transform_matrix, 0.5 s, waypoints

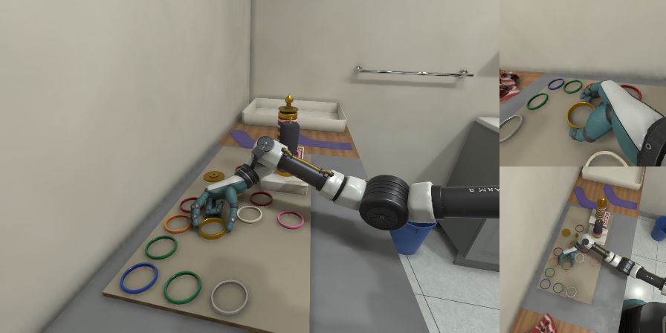R 726 -294 30, 2 78 -63, 99 6 10, 65, tips 15 7 124, 24 87 126, 6 87 126, -10 40 62, -22 40 56. Base. Camera 577 180 438, 11 -88 -45, -99 -14 2
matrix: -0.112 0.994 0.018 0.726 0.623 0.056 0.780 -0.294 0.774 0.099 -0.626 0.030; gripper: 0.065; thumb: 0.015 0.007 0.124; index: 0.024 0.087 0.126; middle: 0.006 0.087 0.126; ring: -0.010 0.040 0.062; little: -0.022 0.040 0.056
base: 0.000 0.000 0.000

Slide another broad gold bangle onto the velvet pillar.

matrix: -0.073 0.995 0.072 0.717 0.629 -0.010 0.777 -0.312 0.774 0.102 -0.625 0.175; gripper: 0.050; thumb: 0.015 0.010 0.124; index: 0.024 0.088 0.126; middle: 0.006 0.084 0.125; little: -0.021 0.040 0.056
